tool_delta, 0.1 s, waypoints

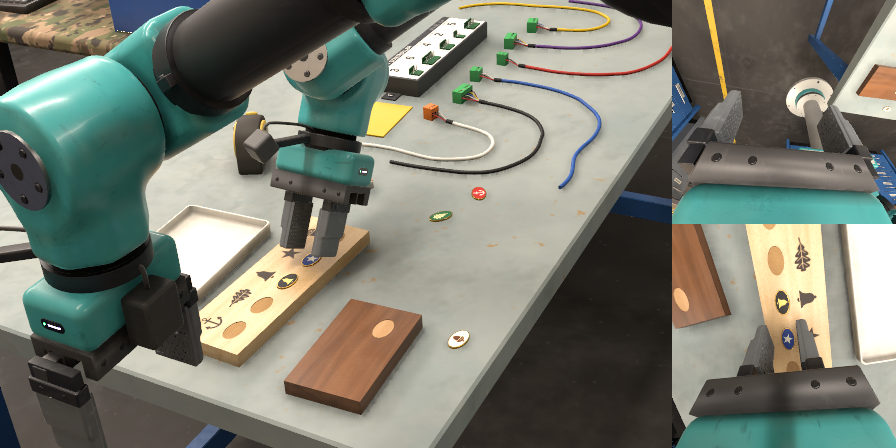R -82 590 945, -27 86 -42, -84 0 54, 30. L -182 448 547, 0 100 0, 50 0 87, 94. Camera 1452, -5 52 86, 100 9 0

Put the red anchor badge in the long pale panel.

R491494485501500500498 L500500500
